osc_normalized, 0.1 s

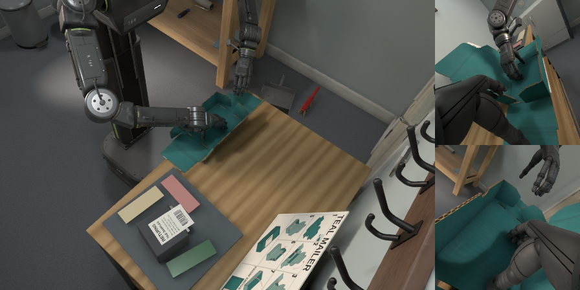R 476 -38 834, 0 2 -100, 9 100 2, 75, tips 13 -5 104, 18 83 105, 3 83 105, -10 83 102, -24 83 88. L 441 155 907, 8 -14 -99, -48 86 -16, 81, tips 13 11 103, 18 -89 104, 4 -90 105, -11 -90 102, -24 -88 86. Base. Camera 928 -659 1868, -31 47 -83, 77 64 7

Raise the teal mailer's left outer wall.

[0.000, 0.000, 0.000, 0.000, 0.000, 0.000, -0.49, 0.000, 0.000, 0.000, 0.000, 0.000, 0.000, 0.000, 0.000, 0.000, 0.000, 0.000, 0.000, 0.000, 0.000, 0.000, -0.094, 0.004, -0.054, -0.040, -0.040, 0.072, -1.00, 0.000, 0.000, 0.000, 0.000, 0.000, 0.000, 0.000, 0.000, 0.000, 0.000, 0.000, 0.000, 0.000, 0.000, 0.000, 0.000, 0.000, 0.000]
